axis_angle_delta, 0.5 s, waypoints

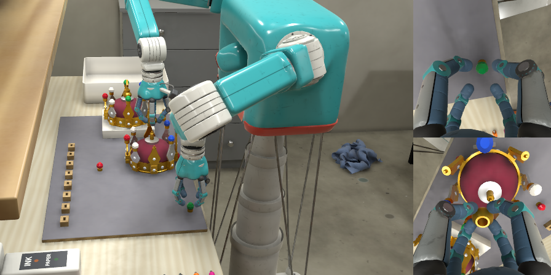R 333 -79 145, -2 0 -100, 99 -16 -2, 24, tips 0 -17 122, 18 0 123, 0 20 122, -19 0 123. L 265 207 52, 0 1 -100, -87 -50 0, 39, tips 0 26 123, 26 0 123, 0 -26 123, -26 0 123. Base. Camera 485 1355 819, -19 -87 -45, -98 19 5

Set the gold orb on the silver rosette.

right position: 0.4 1.4 -0.9; rotation: 0.77 -0.63 -0.10 0.3; gripper: 0.9; thumb: 0.0 1.0 -0.5; index: -1.6 0.0 -0.7; middle: 0.0 -1.5 -0.7; ring: 1.7 0.0 -0.8
left position: 0.0 0.0 0.1; gripper: 3.9; thumb: 0.0 0.0 0.0; index: 0.1 0.0 0.0; middle: 0.0 0.0 0.0; ring: 0.0 0.0 0.0
base: 0.0 0.0 0.0
